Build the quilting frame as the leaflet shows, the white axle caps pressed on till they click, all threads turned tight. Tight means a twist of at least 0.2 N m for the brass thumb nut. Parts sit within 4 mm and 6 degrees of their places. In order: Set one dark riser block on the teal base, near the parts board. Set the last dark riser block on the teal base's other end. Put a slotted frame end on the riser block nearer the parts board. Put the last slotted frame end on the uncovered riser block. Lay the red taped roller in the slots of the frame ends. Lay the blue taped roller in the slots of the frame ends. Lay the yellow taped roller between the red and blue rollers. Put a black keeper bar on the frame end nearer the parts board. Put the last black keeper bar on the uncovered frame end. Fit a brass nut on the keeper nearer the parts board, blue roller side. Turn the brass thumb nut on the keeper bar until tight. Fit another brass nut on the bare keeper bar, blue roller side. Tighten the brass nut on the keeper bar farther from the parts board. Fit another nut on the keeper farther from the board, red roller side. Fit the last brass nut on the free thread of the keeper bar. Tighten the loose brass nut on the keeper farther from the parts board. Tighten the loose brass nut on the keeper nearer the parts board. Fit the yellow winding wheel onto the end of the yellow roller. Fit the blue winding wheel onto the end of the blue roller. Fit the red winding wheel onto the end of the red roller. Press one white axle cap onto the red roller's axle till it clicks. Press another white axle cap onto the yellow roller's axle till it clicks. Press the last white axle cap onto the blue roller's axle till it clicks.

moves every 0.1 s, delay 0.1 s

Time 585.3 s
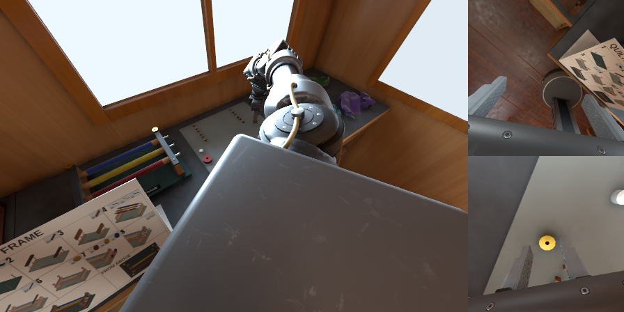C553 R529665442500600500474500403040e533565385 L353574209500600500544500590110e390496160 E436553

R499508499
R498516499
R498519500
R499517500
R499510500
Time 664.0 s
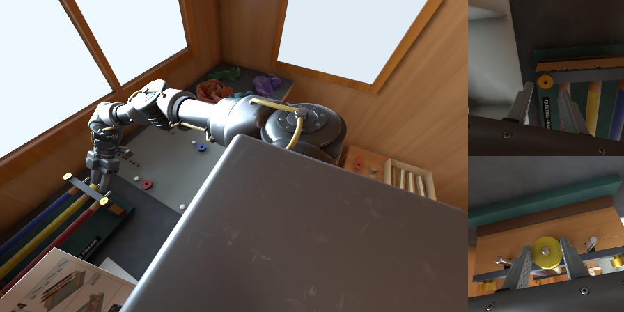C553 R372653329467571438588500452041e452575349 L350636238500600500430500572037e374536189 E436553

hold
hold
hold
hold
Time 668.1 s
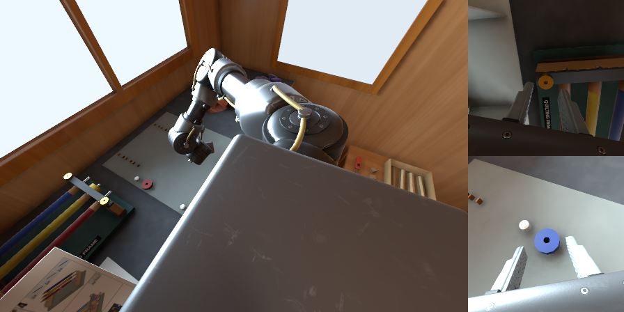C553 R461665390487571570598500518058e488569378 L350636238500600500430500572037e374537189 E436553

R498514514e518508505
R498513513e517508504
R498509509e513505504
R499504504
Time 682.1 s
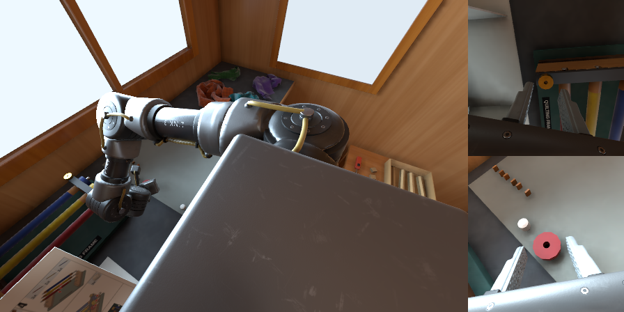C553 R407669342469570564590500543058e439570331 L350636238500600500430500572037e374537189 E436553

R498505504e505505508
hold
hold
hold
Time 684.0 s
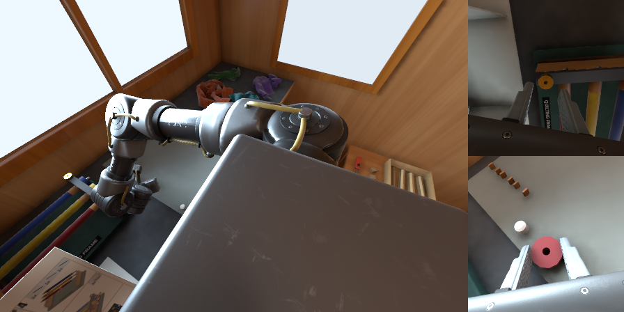C553 R406670344469572563590501543041e441570335 L350636238500600500430500572037e374537189 E436553

R496476496486503507500
R495480495483503508500e522479540
R494485494482503508500e527488540
R494489494481504508500
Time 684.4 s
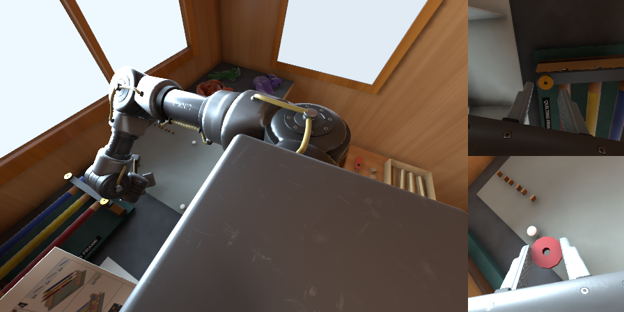C553 R405662343466578552591514539041e446562345 L350636238500600500430500572037e374537189 E436553

R494490494481504508500
R494491494481504507500
R495491493481504507500
R495491493481504506500
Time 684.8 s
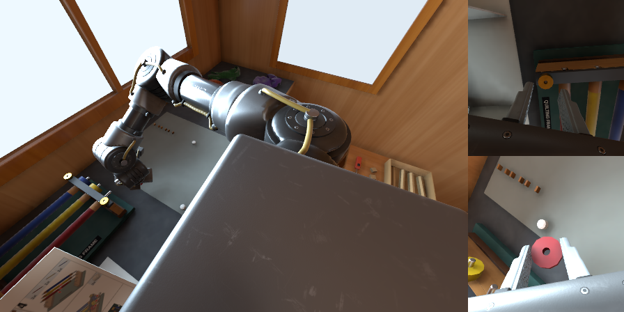C553 R402658340460585533591532528041e457559359 L350636238500600500430500572037e374537189 E436553

R495491493480504506500
R495491494480504505500
R495491494480504505500
R495491493480504505500e524502515
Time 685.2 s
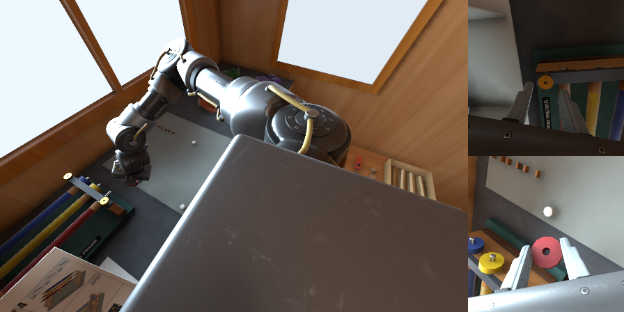C553 R400654337454588513589545512041e468559368 L350636238500600500430500572037e374537189 E436553

R495491493481504504500
R494490494481504504500
R495491494480504503500
R495491494479504503500
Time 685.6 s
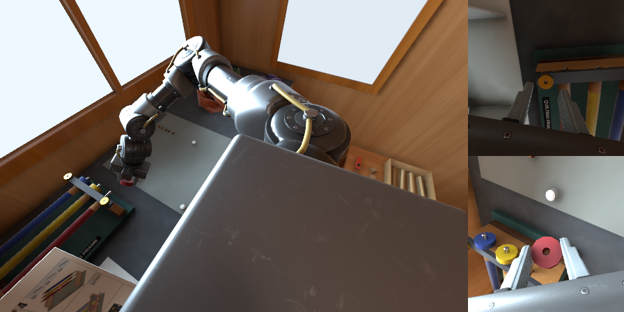C553 R398650335448585490586551492041e479561375 L350636238500600500430500572037e374537189 E436553

R495491493480504503500
R495490494480504502500
R495491493480504502500
R495491493480503501500
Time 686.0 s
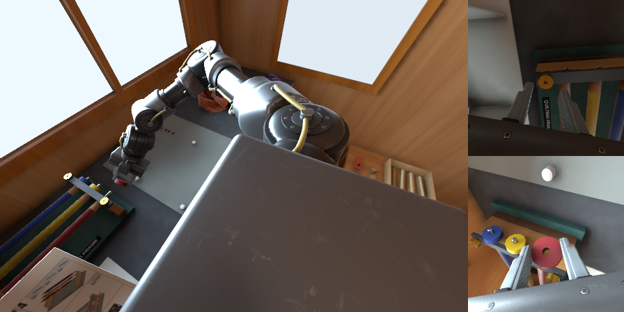C553 R396647332445579472583549475041e484564377 L350636238500600500430500572037e374537189 E436553

R496493494481503501500
R496493495483503501500
R497495496486502500500
R498497498492501500500
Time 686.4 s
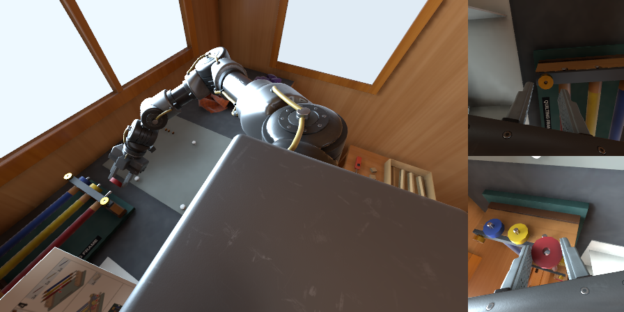C553 R394644330442568454581541458041e489569378 L350636238500600500430500572037e374537189 E436553

hold
hold
hold
R498506499e495500498
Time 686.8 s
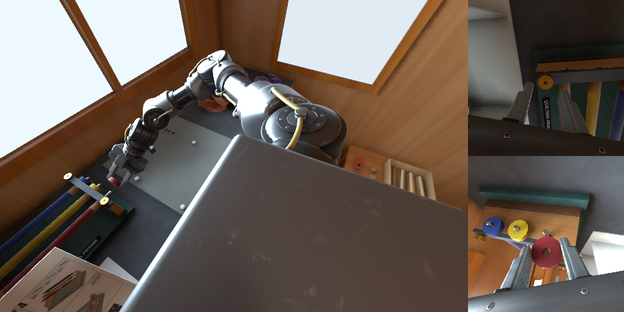C553 R393643330442565451581539456041e489569378 L350636238500600500430500572037e374537189 E436553

R495512500
R490520500
R488523499
R489520498
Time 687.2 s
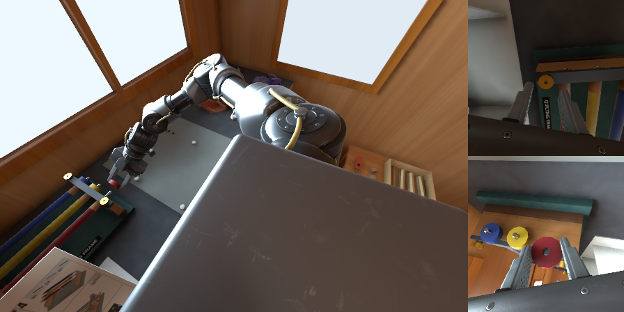C553 R390650329442565451581539456041e485573375 L350636238500600500430500572037e374537189 E436553

R492513497
hold
R499501498
R499500498
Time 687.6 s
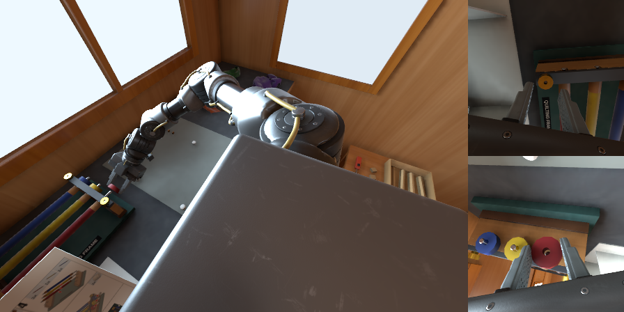C553 R388653329442565451581539456041e482575373 L350636238500600500431500572037e374537189 E436553

R498500495
R497500494
R497500494
R498500496
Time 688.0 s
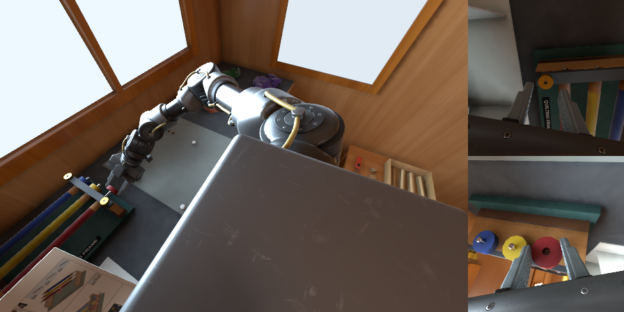C553 R387653327442565451581539456041e481576373 L350636238500600500430500572037e374537189 E436553

hold
hold
hold
R497500494
R494500488
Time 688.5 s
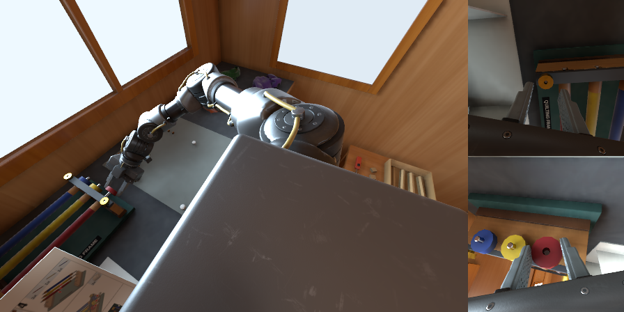C553 R387653326442565451581539456041e481576372 L350636238500600500430500572037e374537189 E436553

R493500486
R495500489
R497500494
hold
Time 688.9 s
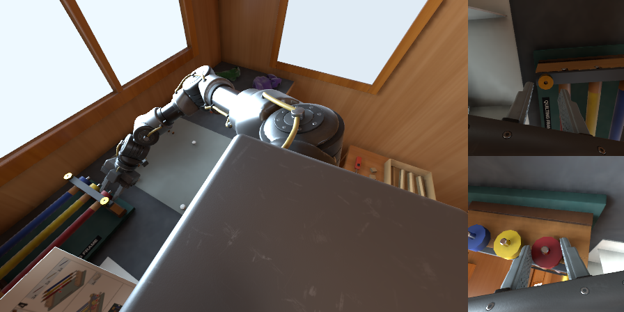C553 R384653322442566452581539456041e478577371 L350636238500600500430500572037e374537189 E436553

hold
hold
hold
R499500498500500500510
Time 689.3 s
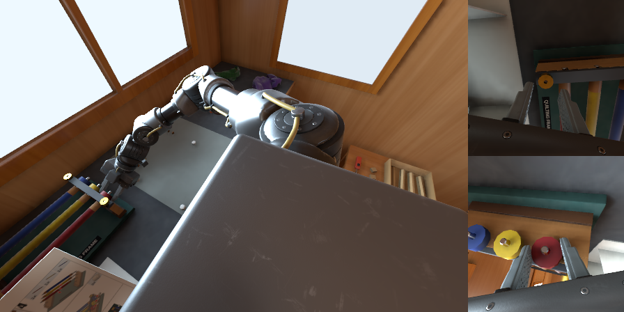C553 R384653322442565452581539456041e478577370 L350636238500600500430500572037e374537189 E436553

R499500498500500500509
hold
hold
hold
